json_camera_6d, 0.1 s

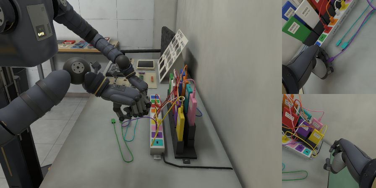R -14 76 649, 29 87 40, 95 -24 -18, 13, tips 18 27 106, 18 67 108, 7 44 75, -10 40 66, -22 39 60. L -10 40 1131, 0 90 43, -88 -21 42, 1, tips 19 -35 106, 18 -58 107, 6 -44 70, -10 -40 62, -21 -40 56. Base. Camera 1265, 1 -90 -44
{"right": {"position": [-0.014, 0.076, 0.649], "rotation": [0.059, -0.431, 0.900, 0.954, -0.240, -0.178], "gripper": 0.013, "thumb": [0.018, 0.027, 0.106], "index": [0.018, 0.067, 0.108], "middle": [0.007, 0.044, 0.075], "ring": [-0.010, 0.040, 0.066], "little": [-0.022, 0.039, 0.060]}, "left": {"position": [-0.010, 0.040, 1.131], "rotation": [-0.469, 0.383, -0.796, -0.883, -0.207, 0.421], "gripper": 0.001, "thumb": [0.019, -0.035, 0.106], "index": [0.018, -0.058, 0.107], "middle": [0.006, -0.044, 0.070], "ring": [-0.010, -0.040, 0.062], "little": [-0.021, -0.040, 0.056]}, "base": [0.000, 0.000, 0.000]}

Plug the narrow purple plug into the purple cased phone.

{"right": {"position": [-0.011, 0.066, 0.661], "rotation": [0.016, -0.416, 0.909, 0.953, -0.268, -0.139], "gripper": 0.013, "thumb": [0.018, 0.027, 0.106], "index": [0.018, 0.067, 0.108], "middle": [0.007, 0.044, 0.075], "ring": [-0.010, 0.040, 0.066], "little": [-0.021, 0.039, 0.059]}, "left": {"position": [-0.011, 0.034, 1.130], "rotation": [-0.469, 0.383, -0.796, -0.883, -0.211, 0.419], "gripper": 0.000, "thumb": [0.019, -0.052, 0.095], "index": [0.022, -0.043, 0.098], "middle": [0.006, -0.044, 0.067], "ring": [-0.010, -0.040, 0.059], "little": [-0.021, -0.040, 0.054]}, "base": [0.000, 0.000, 0.000]}
